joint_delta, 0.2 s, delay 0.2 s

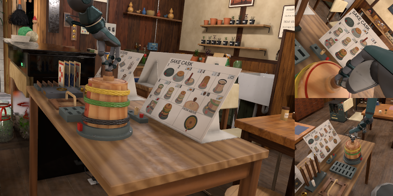R joints -27 46 128 -33 0, 465 226 230, 4 2 -100, 89 46 4, 0, tips 14 44 123, 21 49 125, 5 47 123. Torso joints 890. Base. Camera 360 -691 323, 26 94 -20, 96 -25 9

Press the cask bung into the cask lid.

R502465513524498500t507536477i497475485m500490494 B500500500
